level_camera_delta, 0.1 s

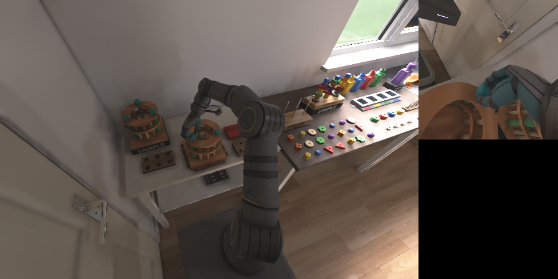R -77 560 493, 0 100 0, -76 0 -65, 20, tips 13 22 104, 20 55 105, 5 54 104. Base. Camera 742, 0 76 64, 100 0 0

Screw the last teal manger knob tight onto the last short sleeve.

R501503500500500500485t502511497i499492498m500497499 B500500500
